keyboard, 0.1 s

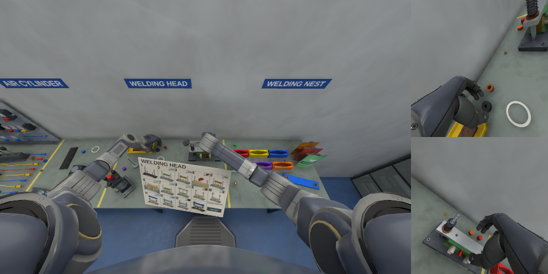R 1 686 426, 1 100 1, -1 -1 100, 54, tips 15 13 124, 24 82 125, 6 82 125, -10 40 65, -22 39 59. L -323 776 468, 0 100 0, -50 0 -86, 34, tips 15 -22 125, 23 -72 126, 6 -71 125, -10 -40 67, -22 -39 60. Base. Head 0 54. Camera 821, 0 81 58, 100 0 0

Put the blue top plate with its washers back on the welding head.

R> d7 r17 s2 z2
